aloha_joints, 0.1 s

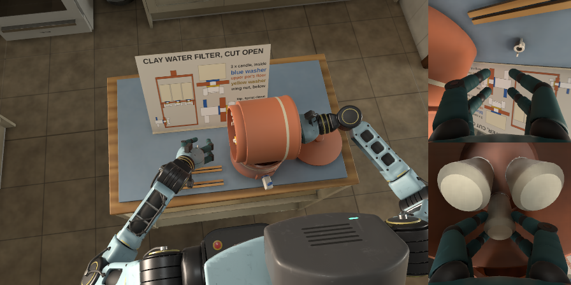R joints 14 45 -28 103 119 -64 16, 415 -77 1030, -3 97 -24, 99 0 -10, 35, tips 18 -25 130, 19 26 131, -19 24 130, -19 -23 130. L joints -6 44 -26 128 27 -53 -58, 442 138 934, 59 -39 -71, 31 92 -24, 29, tips 19 22 131, 19 -22 131, -19 -22 131, -19 22 131. Torso joints 793. Base. Camera 110 136 1941, 32 -4 -95, -13 -99 0
[-0.100, 0.772, -0.452, 2.228, 0.475, -0.919, -1.014, 0.26, 0.019, 0.022, 0.131, 0.019, -0.022, 0.131, -0.019, -0.022, 0.131, -0.019, 0.022, 0.131, 0.239, 0.781, -0.486, 1.800, 2.070, -1.122, 0.281, 0.31, 0.018, -0.025, 0.130, 0.019, 0.026, 0.131, -0.019, 0.024, 0.130, -0.019, -0.023, 0.130, 0.793, 0.000, 0.000, 0.000]

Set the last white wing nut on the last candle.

[0.300, 0.610, -0.625, 1.984, 0.624, -1.509, -1.042, 0.26, 0.019, 0.022, 0.131, 0.019, -0.022, 0.132, -0.019, -0.022, 0.131, -0.019, 0.022, 0.131, 0.239, 0.780, -0.487, 1.801, 2.070, -1.122, 0.281, 0.18, 0.017, -0.003, 0.122, 0.022, -0.010, 0.113, -0.015, -0.010, 0.114, -0.015, 0.011, 0.114, 0.793, 0.000, 0.000, 0.000]
